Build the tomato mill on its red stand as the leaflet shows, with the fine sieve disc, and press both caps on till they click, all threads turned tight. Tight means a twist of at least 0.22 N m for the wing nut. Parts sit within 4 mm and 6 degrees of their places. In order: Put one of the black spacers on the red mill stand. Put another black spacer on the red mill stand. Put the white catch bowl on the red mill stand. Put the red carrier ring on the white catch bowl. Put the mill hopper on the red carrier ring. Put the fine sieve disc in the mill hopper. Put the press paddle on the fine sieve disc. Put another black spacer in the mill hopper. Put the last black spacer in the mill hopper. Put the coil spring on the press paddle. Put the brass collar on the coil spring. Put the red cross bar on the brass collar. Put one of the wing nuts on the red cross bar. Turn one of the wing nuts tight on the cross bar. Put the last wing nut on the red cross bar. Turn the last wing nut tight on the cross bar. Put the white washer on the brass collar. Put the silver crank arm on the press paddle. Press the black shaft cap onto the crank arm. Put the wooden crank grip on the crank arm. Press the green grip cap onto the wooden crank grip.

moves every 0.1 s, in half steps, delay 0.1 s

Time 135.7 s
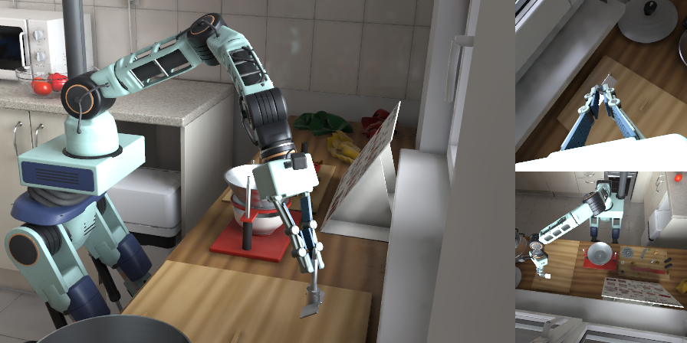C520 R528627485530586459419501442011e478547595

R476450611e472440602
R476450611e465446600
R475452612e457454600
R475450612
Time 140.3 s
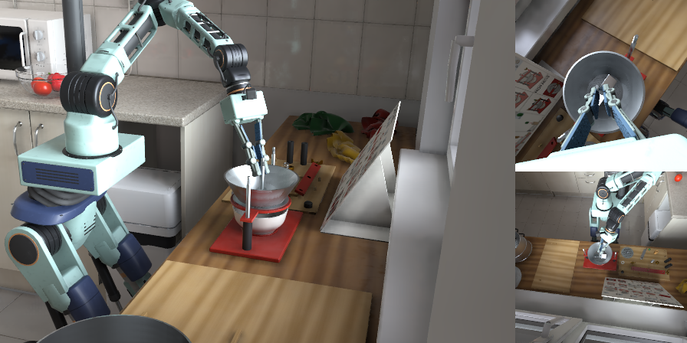C520 R506626592528588462418501442011e432539683

R500500500500500500521
R500502500
R498502500
hold
hold
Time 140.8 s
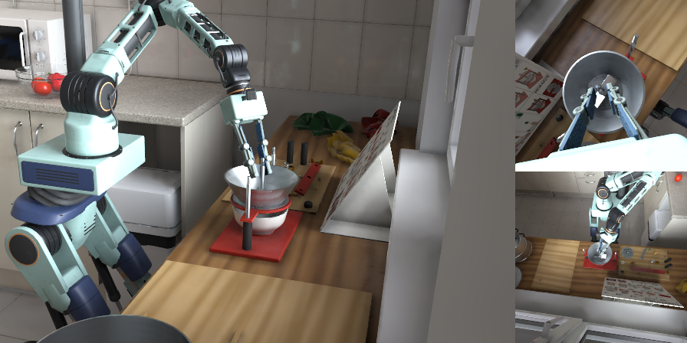C520 R506626592528588462418501442032e432539683

hold
R499492502
R493474512
R486458520
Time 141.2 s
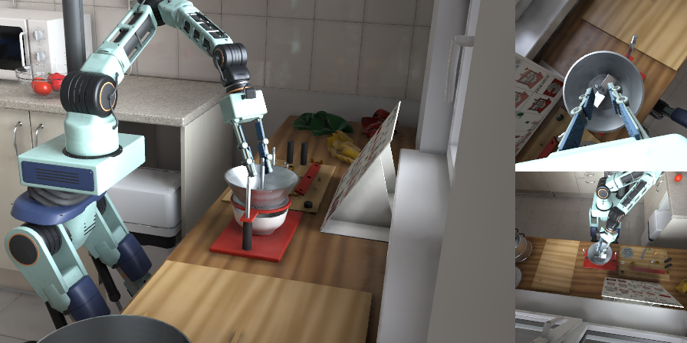C520 R506624592528588462418501443032e431539683

R483448523
R486446526500500502500
R497450538503500503500
R510458557506500507500e485512512
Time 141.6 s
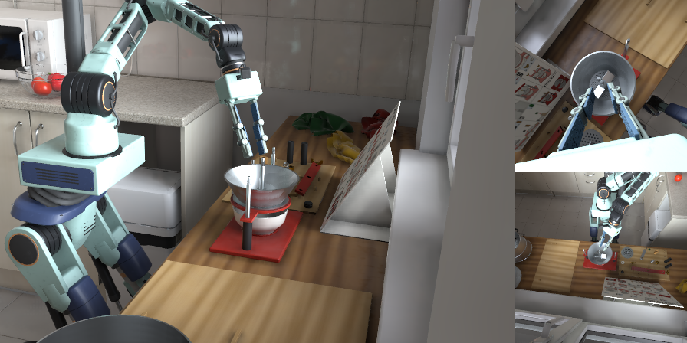C520 R502613598528588463418501442032e422538686

R520468586511500510500e491514513
R525482605513500511500e494510510
R525500613515500511500e498510507
R525520613515500511500e503512505
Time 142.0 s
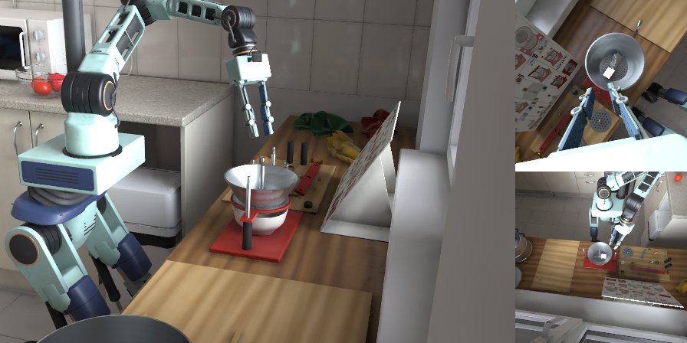C520 R507607618522593470418500442032e419541688

R525536607515498511500e512514505
R525546607515498511500e516516506
R523552606515500511500e518518506
R523552606517500510500e521518503
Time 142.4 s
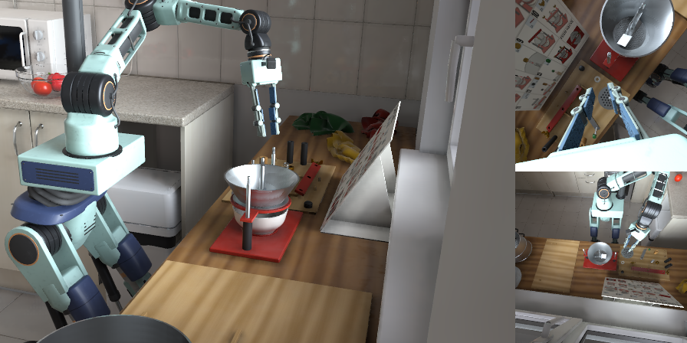C520 R512615641514597479418499442032e421545690

R523554606517498508500e525520502
R524552603517498508500e528522503
R524552603515498509500e532524502
R522552602515498509500e533524500
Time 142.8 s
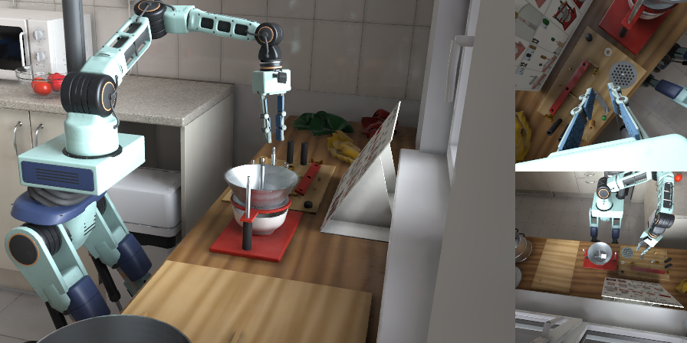C520 R517626664507599489419499442032e426550691

R520546594515500509500e532524498
R517536576512500507500e530522497
R513530559512500505500e522514497
R507520537e514510499
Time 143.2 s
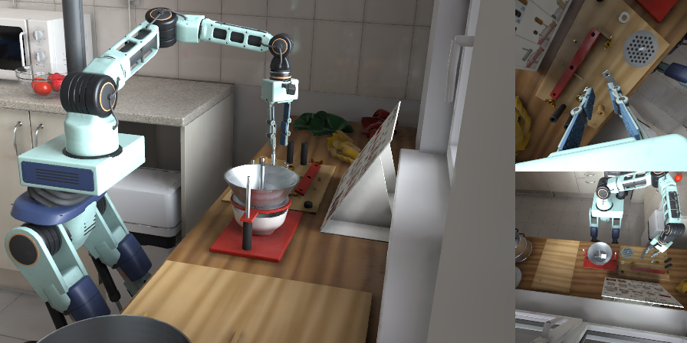C520 R521635683500600497419498441032e433556691

R505510519
R504504509504500499500
R503502503
hold
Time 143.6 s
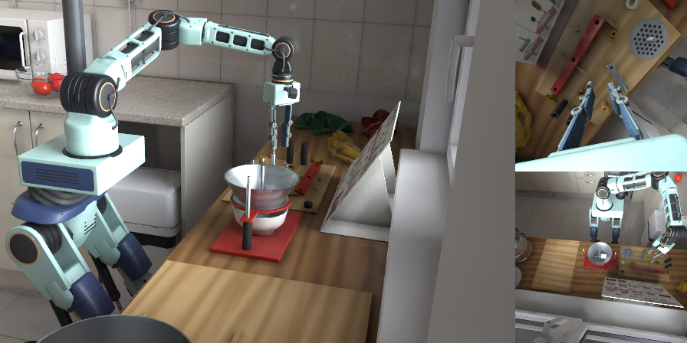C520 R522637687500600500419500441032e435557691

hold
hold
B500503500
B500508500
B500515499
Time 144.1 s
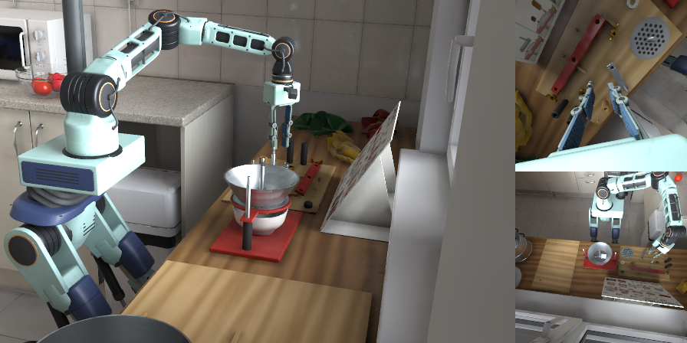C520 R522637687500600501419500442032e435557691

B501521499
B501526499
R500500500 B500530499
B500533499
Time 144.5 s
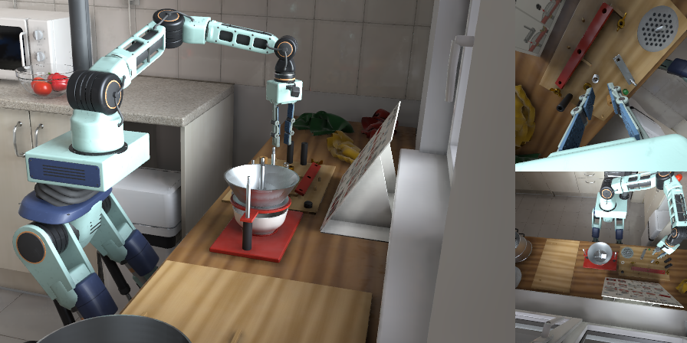C520 R525637695500600501419500442032e438557699

B501534499
B501533499
B501530499
B500527499
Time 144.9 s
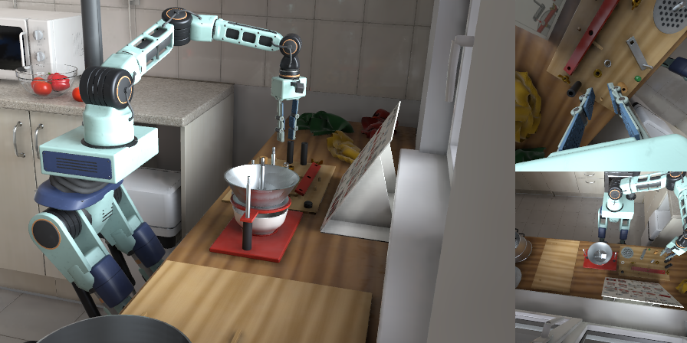C520 R529638709500600500419500442032e442557714

B500523499
B500518499
B501511500
hold
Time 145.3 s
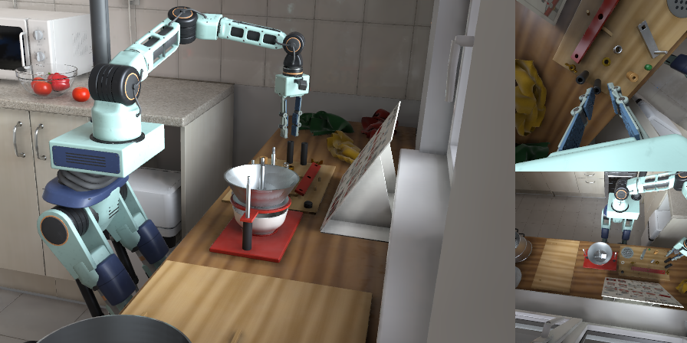C520 R532637718500600500418500442032e445557723

hold
hold
hold
hold
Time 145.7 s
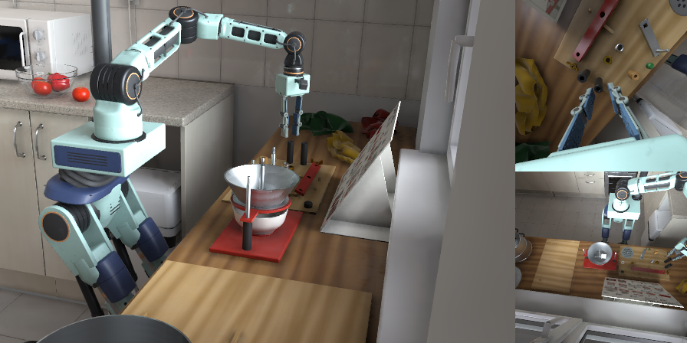C520 R532637719500600500418500442032e445557724

R503518505500500500505
R507534511
R504538507
R501532502
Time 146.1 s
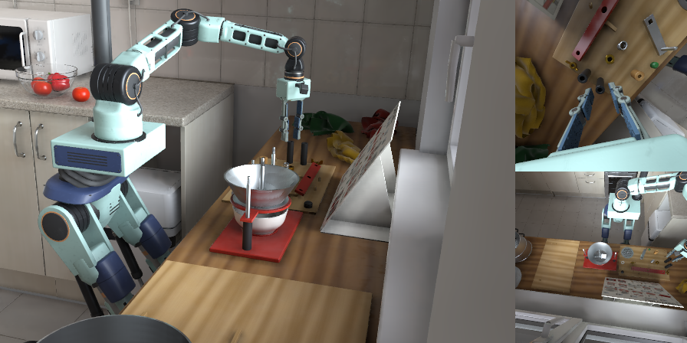C520 R533642721500600500418500442037e446559725

R500526500
R501520502500498500500
R500514500
hold
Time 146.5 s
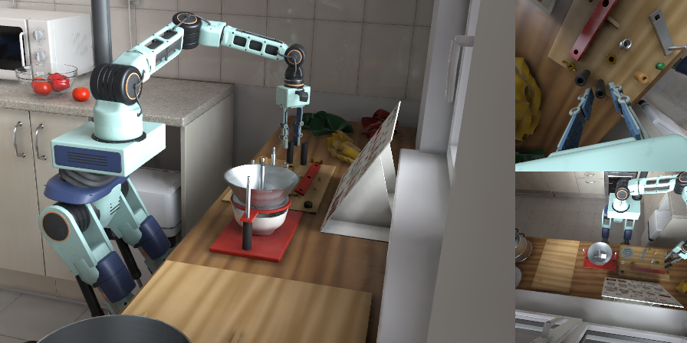C520 R533647721500600500419500441037e447561725

R500502500
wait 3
R500500500500500500478
hold
hold
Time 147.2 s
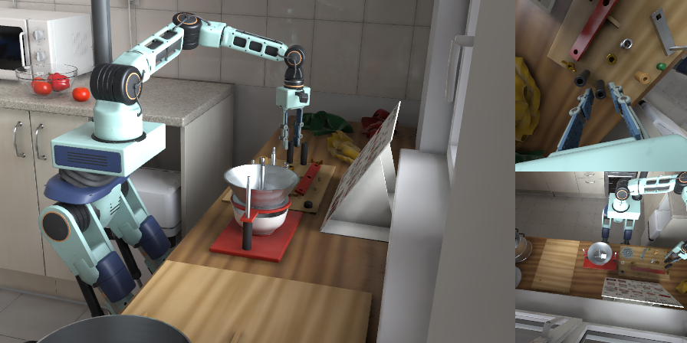C520 R533648721500600500419500441037e447562725

hold
hold
hold
hold
R500500500500500500490
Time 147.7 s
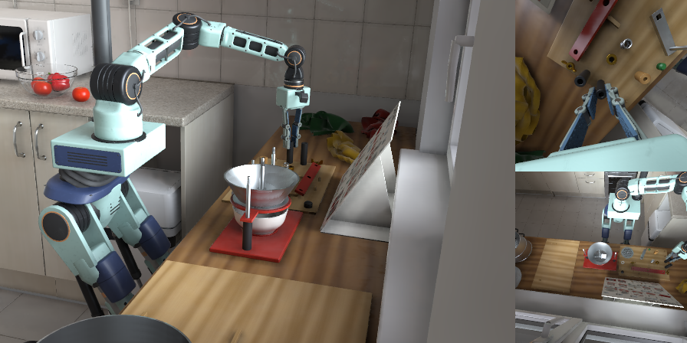C520 R533648721500600500419500441021e447562725

hold
hold
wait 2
R499474498e496492499
R498448492500502500500e493480496
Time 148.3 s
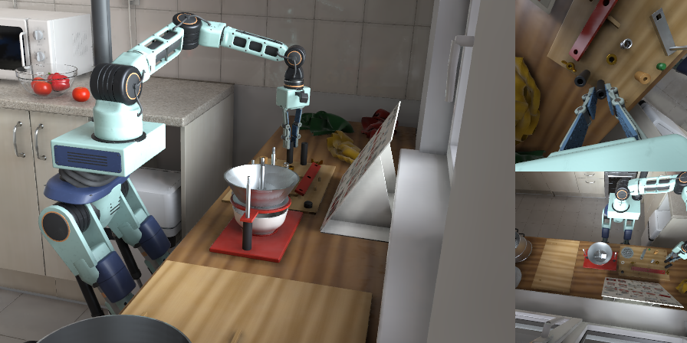C520 R533648721500600500419500441021e447562725

R493436467500504500500e489464490
R488436437500508500500e489458488
R481440412500512500500e490456486
R477444394498514501500e493456481
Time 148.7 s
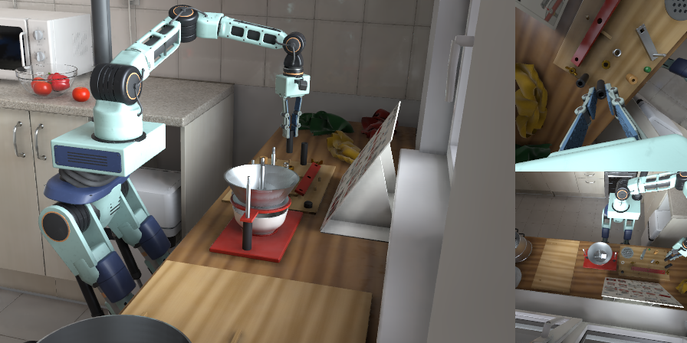C520 R531635713501600501417501444021e444555724

R477448388499514502500e498460478
R477450388499514502500e504462476
R477450388499514502500e508464475
R476448386498514501500e511466472
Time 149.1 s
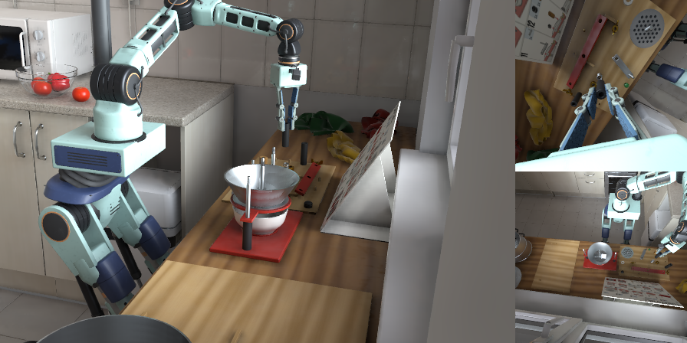C520 R526624690501600501412501453021e443545719

R477448388498514501500e514466467
R477450388498514501500e518468464
R476448386499514502500e521468461
R478448390499514502500e524470459
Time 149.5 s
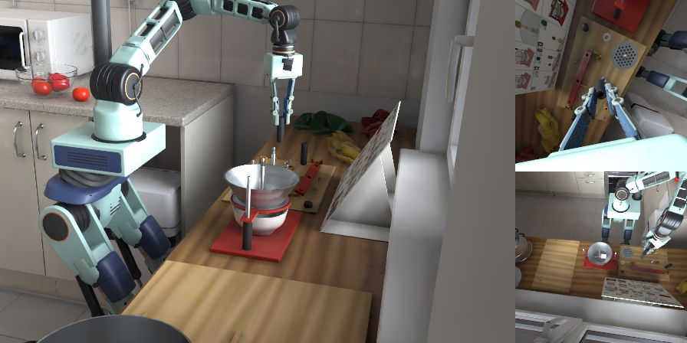C520 R521612665501600501407501463021e446537712

R477448388498514501500e526470456
R475450389498514501500e527472452
R475452389498514501500e530474447
R476456386498514501500e532476442
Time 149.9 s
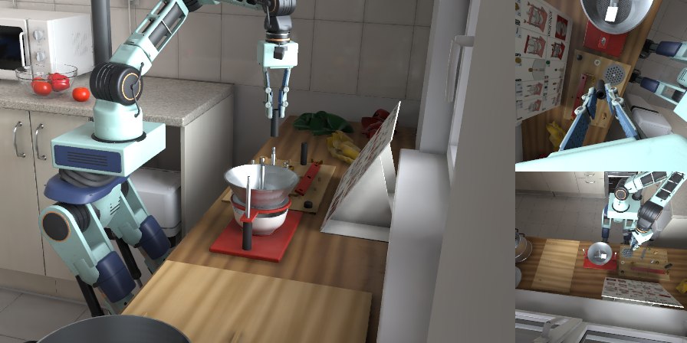C520 R515601641500600501404501473021e452530701

R476464384498514501500e536480439
R475472380498514501500e538484432
R475480380498516501500e539486428
R474484379498516501500e538490424
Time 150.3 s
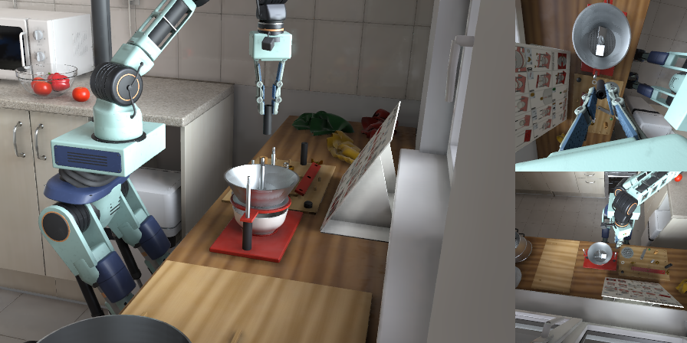C520 R510593616500600501401500484021e459525687

R475486380498516499500e537494420
R473488381498514499500e534498417
R473488381498514499500e533500411
R475488380498514501500e530506408
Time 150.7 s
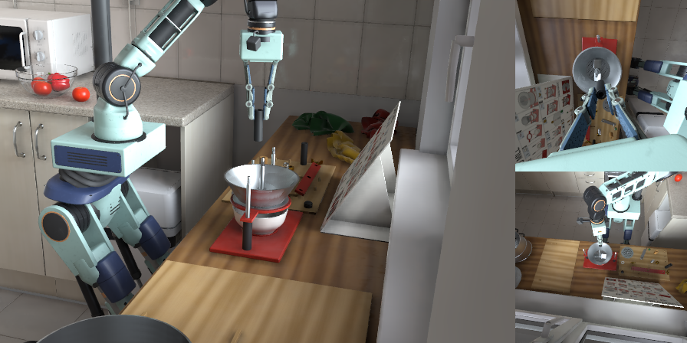C520 R504590589500600501400500495021e468524669

R476490393500514500500e525510413
R480492408499512498500
R486500438498508499500
R493510465
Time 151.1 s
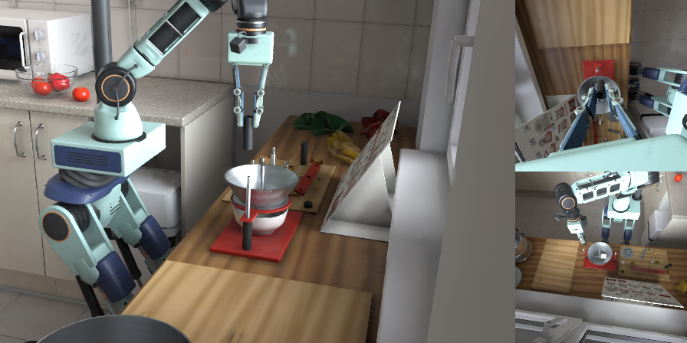C520 R499587565500600502400500506021e473525648

R499508488498502499500
hold
hold
hold
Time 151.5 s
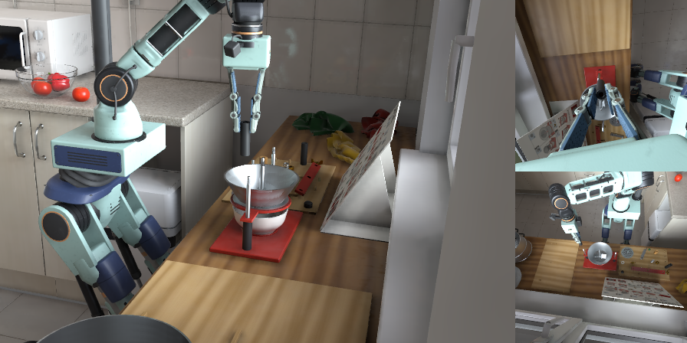C520 R498589561501600500400501508021e474526645

hold
hold
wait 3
R506520500501500502500
R511538503
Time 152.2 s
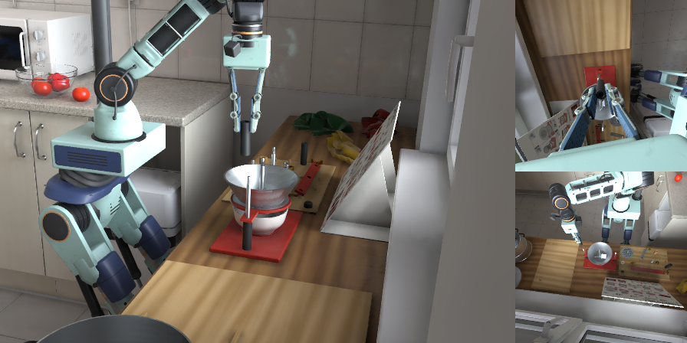C520 R498589561501600500400501508021e474526645

R513546503501500504500
R511544503e520522505
R509536502
R505528503
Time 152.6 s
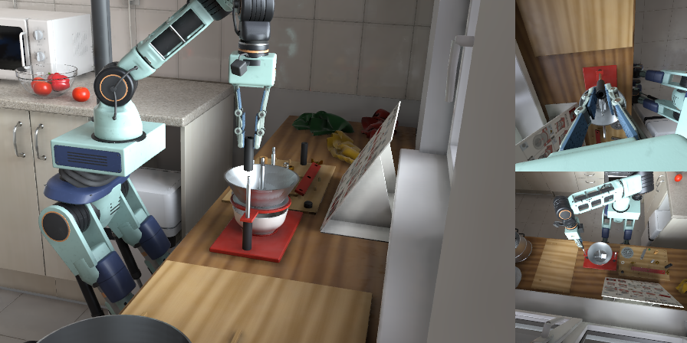C520 R500599561498600501400498508021e477530645

R501520502501500502500
R500518500
R500526500
R500538500
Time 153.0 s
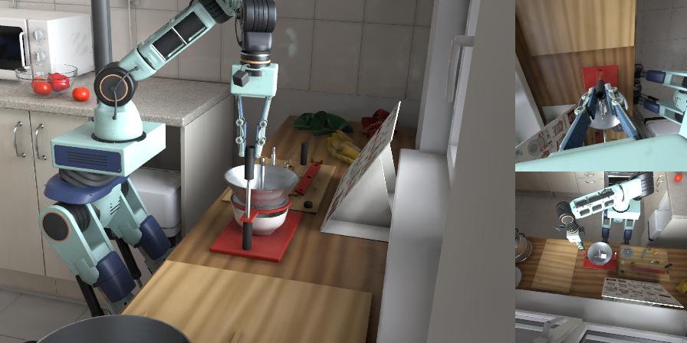C520 R501604562497600501400497508021e479532646

R500554500
R500568500e518524504
R500568500e519528503
R500562500e517524502
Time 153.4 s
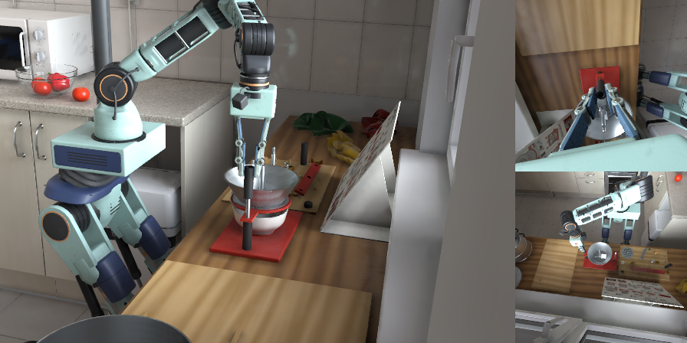C520 R501616562497600501400497508021e482535646

R500544500
R500528500
R500520500
R500516500
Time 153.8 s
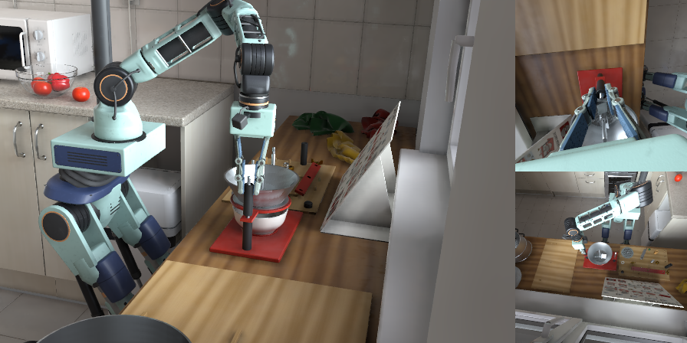C520 R501625562497600501400497508021e484539646

R500510500
hold
R500506500500500500500
hold
R500500500
hold
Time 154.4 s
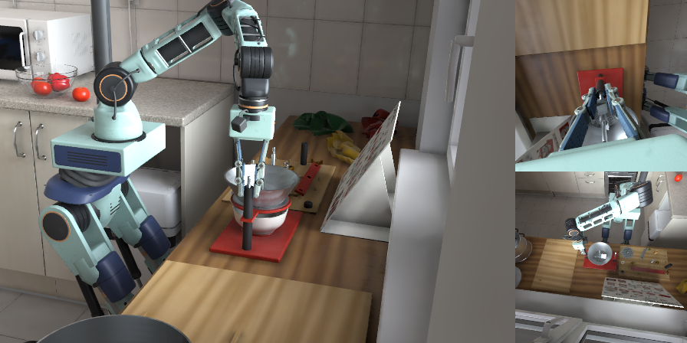C520 R501626562498600501400498508021e485539646

hold
hold
R500500500500500500517
R500502500
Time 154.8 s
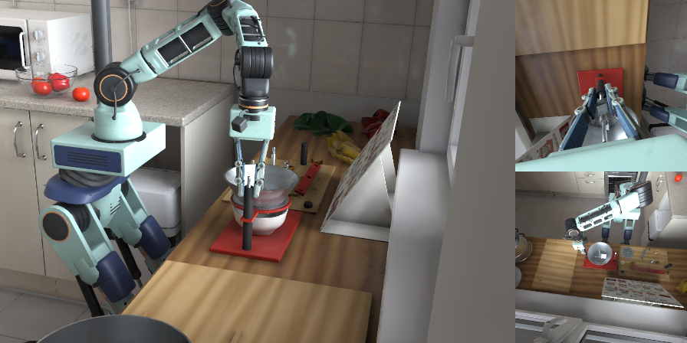C520 R501626562498600501400498508021e485539646

R500504500
hold
R499498498
R499480498
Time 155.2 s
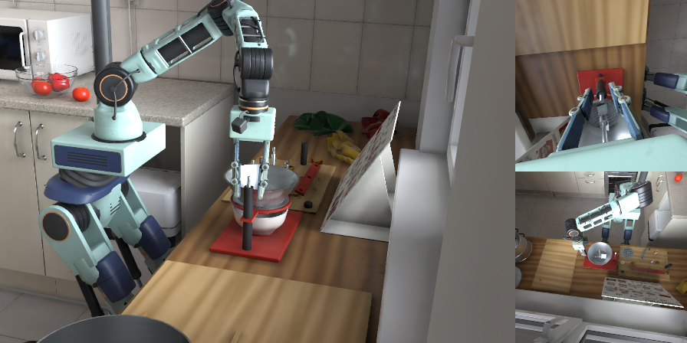C520 R501627562498600501400498508038e485540646

R500458500
R502444501
R502438501e487482505
R507442521e487482522
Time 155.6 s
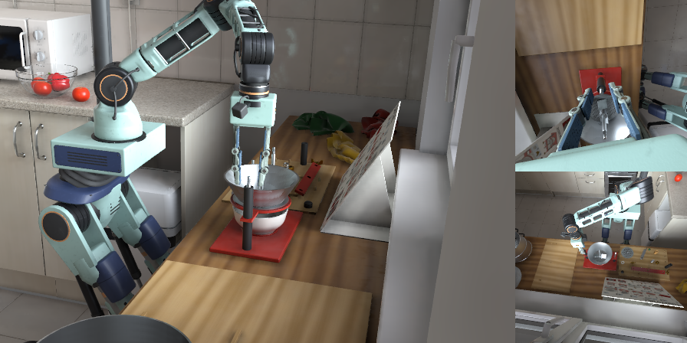C520 R501617562498600501400498508038e482536646

R513452548e484480541
R521462579e480480567
R528470600500500500500e475482585
R531482612e472488590
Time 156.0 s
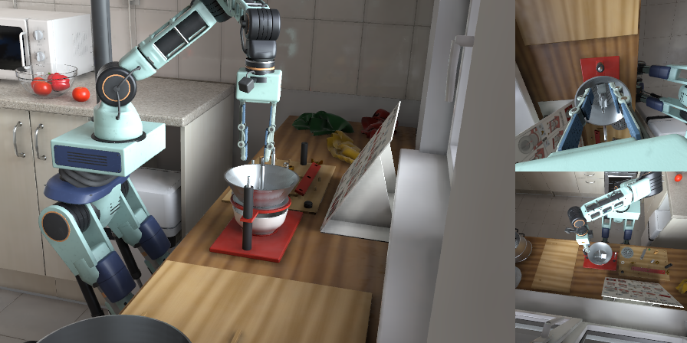C520 R504607575498600501400498508038e479532655

R530492614e471494588
R530498616e470500584
R532504616e469506580
R532508616502500499500e468510576
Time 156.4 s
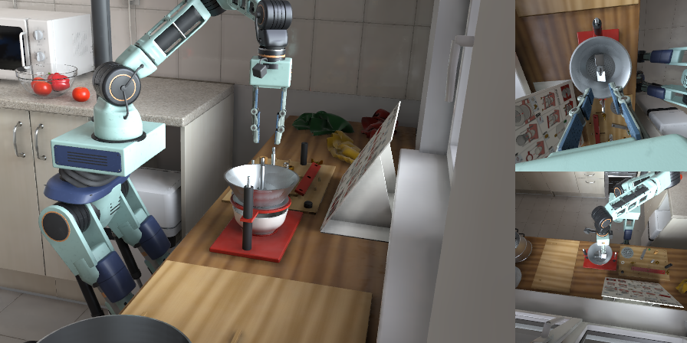C520 R511606600498600500400498508038e472530675

R532510616e467512573
R530512616e468516568
R530518614e469520564
R531524612e470522559
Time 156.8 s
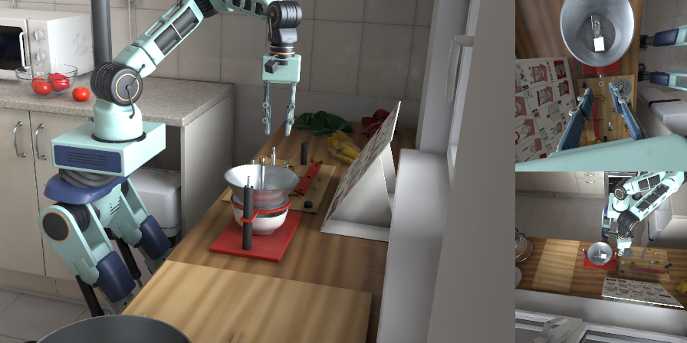C520 R518608625499600500400499508038e465533692

R532530614e471524555
R529532612e472526551
R529534610e475530548
R531534610501500498500e478530543
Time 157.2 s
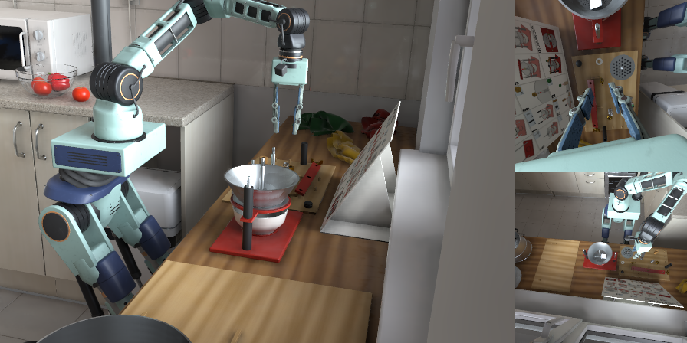C520 R525615650498600500400498508038e459539704

R531534610e479530539
R529534610e482532534
R529534612e485532531
R529534612e491532527
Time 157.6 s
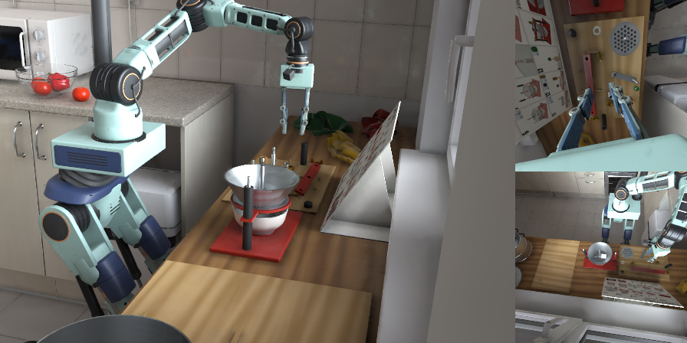C520 R532622674499600500400499508038e454546713

R529536610e494536524
R529536610e497536519
R530534608e502534514
R528530598501498498500e507532511
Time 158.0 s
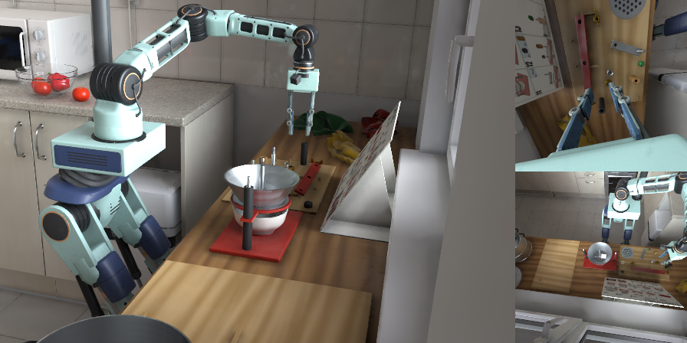C520 R538630699499600499400499508038e453555719

R525528589e508532508
R517524558
R509522527
R504514509
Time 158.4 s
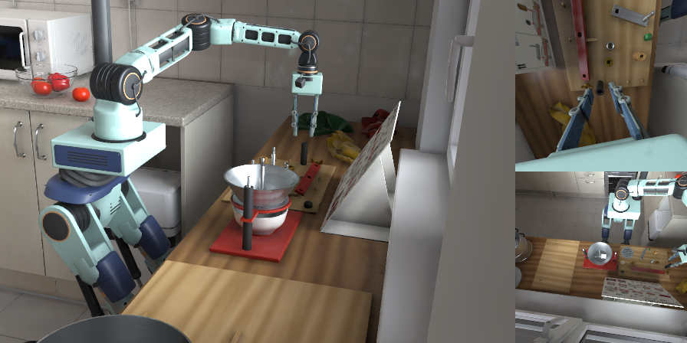C520 R543636715499600499400499507038e455562720

R503508503
R501504502
hold
hold
